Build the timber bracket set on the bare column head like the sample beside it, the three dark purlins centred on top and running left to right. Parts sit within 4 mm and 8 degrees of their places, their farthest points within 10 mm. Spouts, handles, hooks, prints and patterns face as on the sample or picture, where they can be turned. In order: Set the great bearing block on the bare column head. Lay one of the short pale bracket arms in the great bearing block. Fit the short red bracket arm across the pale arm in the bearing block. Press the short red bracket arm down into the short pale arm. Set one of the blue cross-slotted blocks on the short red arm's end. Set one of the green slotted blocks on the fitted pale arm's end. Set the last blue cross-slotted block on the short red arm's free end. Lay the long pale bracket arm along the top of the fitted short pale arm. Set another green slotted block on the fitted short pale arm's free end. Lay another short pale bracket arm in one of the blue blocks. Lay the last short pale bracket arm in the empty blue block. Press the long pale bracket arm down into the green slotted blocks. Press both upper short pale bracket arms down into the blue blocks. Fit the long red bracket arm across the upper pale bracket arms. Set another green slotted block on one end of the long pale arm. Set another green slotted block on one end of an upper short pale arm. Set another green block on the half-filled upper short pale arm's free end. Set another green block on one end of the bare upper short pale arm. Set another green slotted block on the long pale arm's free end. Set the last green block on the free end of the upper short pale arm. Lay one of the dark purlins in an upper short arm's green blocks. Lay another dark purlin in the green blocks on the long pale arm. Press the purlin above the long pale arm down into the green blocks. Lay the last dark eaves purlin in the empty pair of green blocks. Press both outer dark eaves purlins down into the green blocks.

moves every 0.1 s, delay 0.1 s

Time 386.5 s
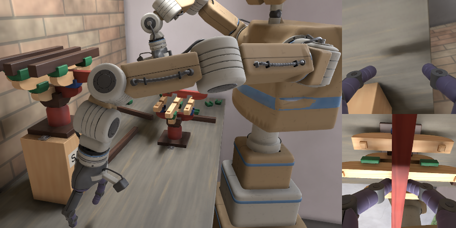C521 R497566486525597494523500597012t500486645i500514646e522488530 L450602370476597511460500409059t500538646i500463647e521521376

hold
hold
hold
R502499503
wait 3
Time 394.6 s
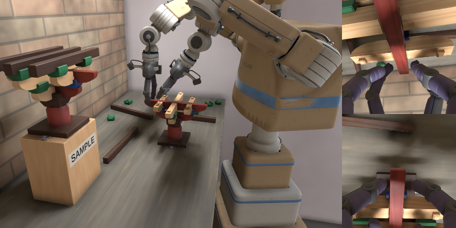C521 R479578491498600501524500597031t500476646i500523646e519492530 L491571488447582520464500407035t500526646i500475646e524490427

hold
hold
L501502500
L501505500499500501500
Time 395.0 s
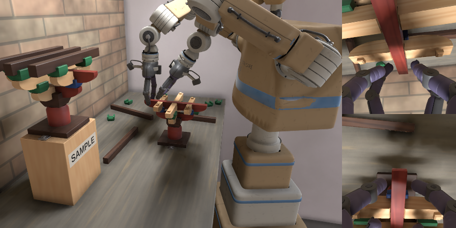C521 R479578491498600501524500597031t500476646i500523646e519493530 L490571488447582520464500407035t500526646i500475646e523490426

L501507501
L501506501
L500504500
L500503500
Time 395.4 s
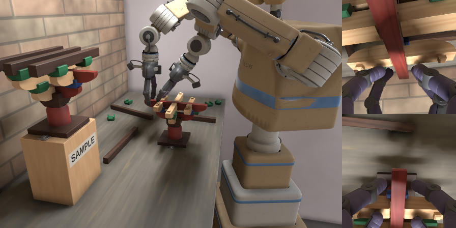C521 R479578491498600501524500597031t500476646i500523646e519493530 L490574488446582520464499407035t500526646i500475646e523492428

hold
hold
hold
R502501500t500504500i500496500 Li500499501
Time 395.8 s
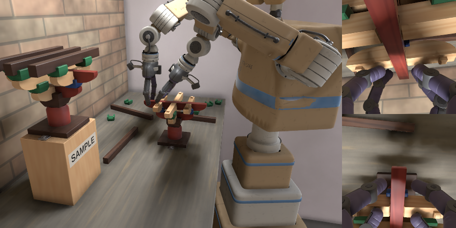C521 R479578491498600501524500597031t500476646i500523646e519493530 L490574488446582520464499407035t500527646i500475646e523493428

R502504500
R501503500t500505500i500496500
R501501500t500504500i500496500
Rt500504500i500496500 Li500498501
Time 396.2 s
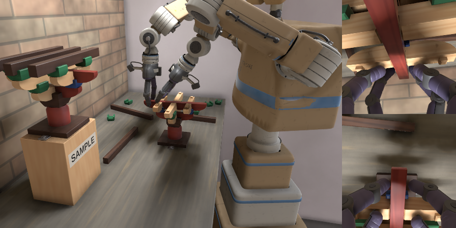C521 R479579491498600501524500597022t500481646i500520646e519493530 L490574488446582520464499407035t500527646i500475647e523493428

Rt500504500i500496500 Li500498500
Rt500499500i500496500
Rt500499500i500499500 Li500498500
R502498500500500502500t500511496i500486494
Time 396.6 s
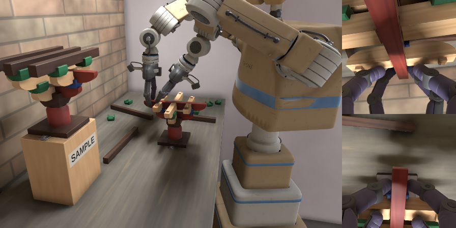C521 R479579491498600501524500597017t500482646i500516647e519494530 L490574488446582520464499407036t500527646i500474646e523493428

R503496500500500504500t500522490i500472485
R504495500t500528485i500462477 L503501500
R503495500501500503500i500463477
R502495500501500503500 Li500498501
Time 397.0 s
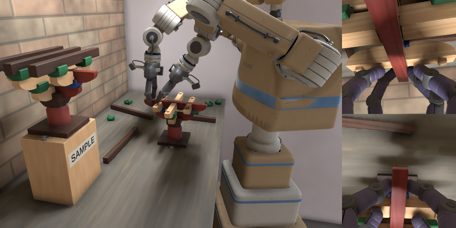C521 R480578491494600501524500597012t500486645i500514645e519492531 L490574488446582520464499407036t500527646i500474646e523493428

R502495500501500503500 L501502500
R503495500501500503500
R503494500501500503500
hold
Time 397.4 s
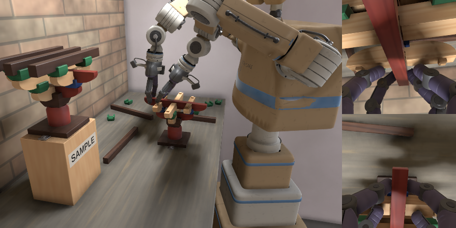C521 R480577491489599503524500597012t500486645i500514645e520490532 L490575488446582520464499407036t500527646i500474646e523493428

Lt500499499
hold
hold
R501500499 L502501499
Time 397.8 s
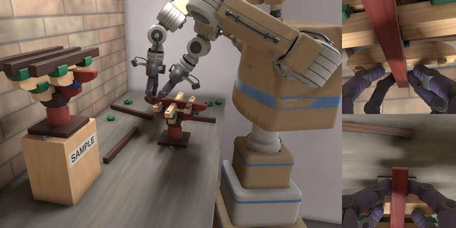C521 R480576491488599503524500597012t500486645i500514645e520490532 L490575488446582520464499407036t500526645i500474646e523493428

R501501499500500499500
R501501500499500498500 Lt500501500i500501500
R501501500
R501500500500500499500 Lt500501501i500502500
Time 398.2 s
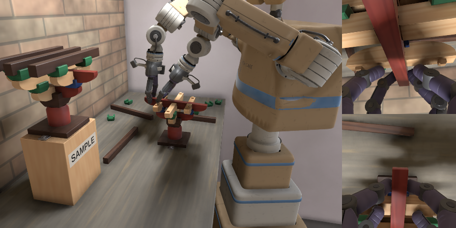C521 R480577491490600502524500597012t500486645i500514645e520490531 L490575488446582520464499407036t500526645i500474646e522493428

L501500499
R501499500
Lt500499500
hold
R501501500500500499500
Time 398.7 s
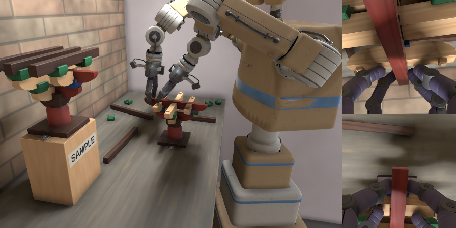C521 R480577491491600502524500597012t500486645i500514645e520491531 L490575488446582520464499407036t500527646i500475646e522493428

R501503500499500498500 L502500499
R501504500499500497500
R501503500
R501501500500500499500
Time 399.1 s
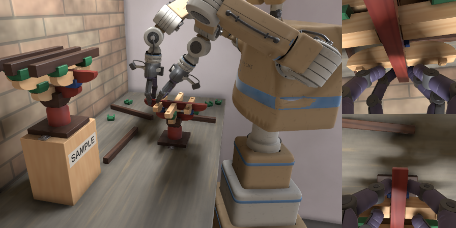C521 R480579491494600502524500597012t500486645i500514645e519492531 L490574488446582520464499407035t500527646i500475646e522493428

R501500500
R501499500
hold
Rt500520491i500471485
